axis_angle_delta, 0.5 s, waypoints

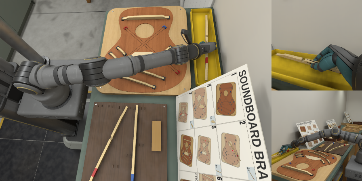R 736 246 11, 19 71 -67, 98 -13 14, 1, tips 12 29 105, 13 48 106, 5 37 60. Base. Camera 506 -247 641, -11 38 -92, 99 6 -10

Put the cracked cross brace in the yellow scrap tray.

position: 0.0 -0.1 -1.2; gripper: 0.3; thumb: 0.0 -0.1 0.0; index: 0.0 0.1 0.0; middle: 0.0 0.0 0.0
base: 0.0 0.0 0.0
